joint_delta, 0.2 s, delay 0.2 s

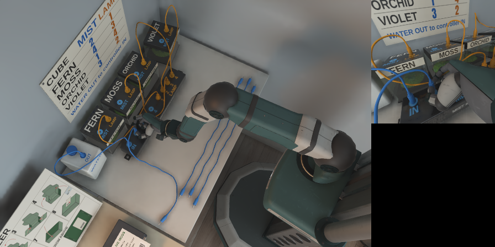R joints -13 73 98 -53 64, 672 178 59, 45 66 -61, 84 -54 3, 2, tips 18 34 107, 20 57 108, 7 46 62. Torso joints 725. Base. Camera 253 469 1361, 19 -31 -93, -83 -56 2

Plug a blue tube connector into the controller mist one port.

R500508493499500498t501511494i501490494m500499501 B500500500
